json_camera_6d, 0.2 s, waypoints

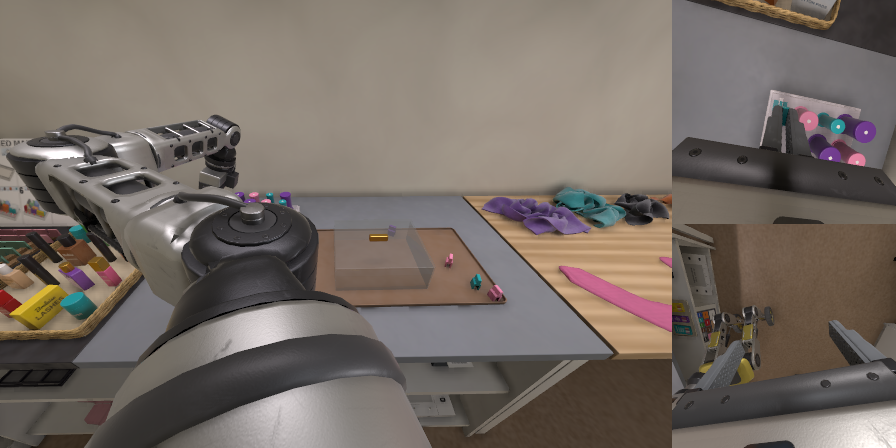R 361 273 -297, 0 81 58, 32 55 -77, 110. L -340 -55 632, -37 76 54, -1 -58 82, 7. Base. Head 71 36. Camera 1273, 0 -81 -58
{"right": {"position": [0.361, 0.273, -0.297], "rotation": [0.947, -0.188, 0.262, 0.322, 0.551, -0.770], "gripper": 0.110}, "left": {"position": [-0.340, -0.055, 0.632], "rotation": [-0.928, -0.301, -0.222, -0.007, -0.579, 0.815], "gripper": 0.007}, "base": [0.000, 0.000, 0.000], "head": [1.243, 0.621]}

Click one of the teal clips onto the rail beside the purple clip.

{"right": {"position": [0.361, 0.273, -0.297], "rotation": [0.947, -0.188, 0.262, 0.322, 0.551, -0.770], "gripper": 0.110}, "left": {"position": [-0.343, -0.054, 0.632], "rotation": [-0.925, -0.304, -0.227, -0.009, -0.579, 0.815], "gripper": 0.000}, "base": [0.000, 0.000, 0.000], "head": [1.243, 0.621]}
